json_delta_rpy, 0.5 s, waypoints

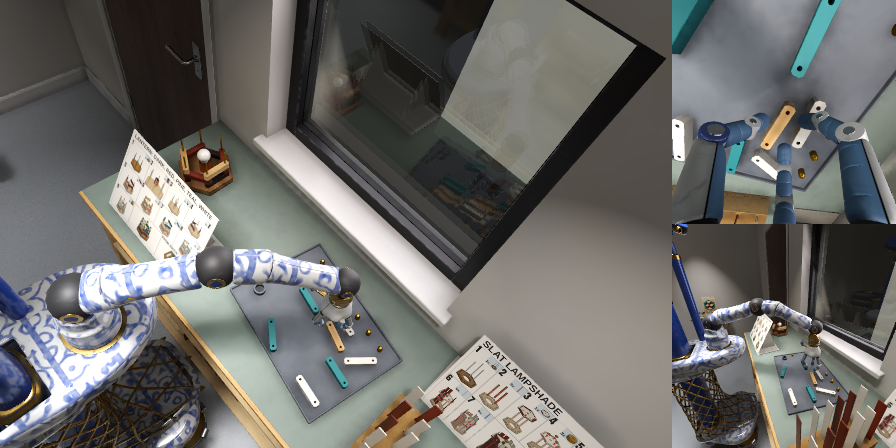R 566 -380 86, 0 1 -100, 95 -32 0, 39, tips 0 -28 147, 23 13 146, -24 14 147. Base. Camera 60 -632 1423, 47 30 -83, 71 -69 15

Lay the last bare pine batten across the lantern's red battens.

{"arm": {"position": {"x": -0.9, "y": -40.4, "z": -27.1}, "rotation": {"roll": -0.3, "pitch": -0.4, "yaw": 0.3}, "grip": 0.26, "thumb": {"thumb_x": 0.0, "thumb_y": -0.3, "thumb_z": 0.3}, "index": {"index_x": 0.1, "index_y": 0.0, "index_z": 0.0}, "middle": {"middle_x": 0.8, "middle_y": 0.0, "middle_z": -0.5}}, "base": {"forward": 0.0, "left": -0.4, "turn_left": 0.0}}
